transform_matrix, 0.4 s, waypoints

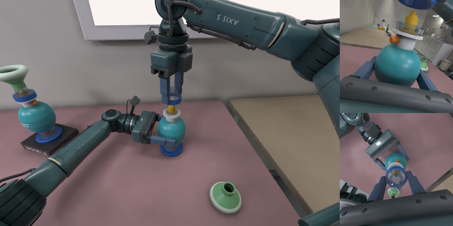R 472 -146 214, 0 0 -100, 63 -78 -1, 51. L 466 -151 82, -46 -89 -7, -89 46 2, 89. Base. Camera 113 -26 431, 77 -24 -59, -30 -95 0
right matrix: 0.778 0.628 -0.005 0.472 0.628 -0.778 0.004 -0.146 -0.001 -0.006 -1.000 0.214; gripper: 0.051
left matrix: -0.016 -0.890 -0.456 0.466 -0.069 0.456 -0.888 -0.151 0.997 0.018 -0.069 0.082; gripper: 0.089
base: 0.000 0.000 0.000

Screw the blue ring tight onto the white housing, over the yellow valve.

right matrix: 0.777 0.629 -0.002 0.471 0.629 -0.777 0.003 -0.145 0.000 -0.004 -1.000 0.212; gripper: 0.046
left matrix: -0.016 -0.891 -0.454 0.466 -0.070 0.454 -0.888 -0.150 0.997 0.018 -0.070 0.082; gripper: 0.087
